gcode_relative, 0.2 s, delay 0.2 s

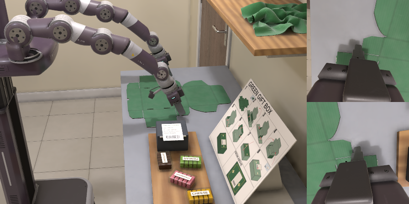R 699 -203 894, 41 -1 -91, 0 -100 1, 0. L 693 198 892, 40 0 -92, 1 -100 0, 0. Base. Camera 460 -1665 1768, 7 87 -49, 100 -9 -2

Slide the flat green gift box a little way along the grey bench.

T1 G91 G1 X-3.8 Y-2.2 Z-10.9
T2 G91 G1 X-1.3 Y3.7 Z-9.9
